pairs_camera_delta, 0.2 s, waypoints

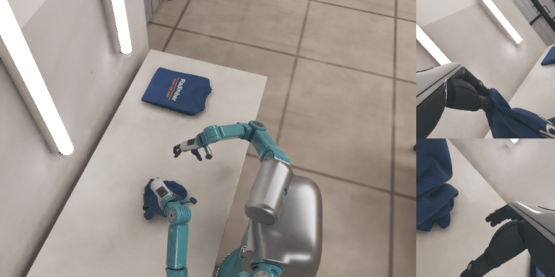R -95 87 1832, -4 56 83, -98 -16 6, 96, tips 15 -12 123, 21 106 124, 4 106 125. L -215 197 1580, -35 9 93, 52 85 12, 0, tips 15 -46 125, 22 -51 126, 5 -43 124. Base. Camera 1726, 4 -56 -83

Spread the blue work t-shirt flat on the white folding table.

R: position x=+0 y=+0 z=+0 | L: position x=+18 y=-19 z=-27 rotation rx=+3.0 ry=-4.0 rz=+1.6 thumb thumb_x=+6 thumb_y=-37 thumb_z=-21 index index_x=-5 index_y=+28 index_z=-15 middle middle_x=+1 middle_y=+10 middle_z=-6
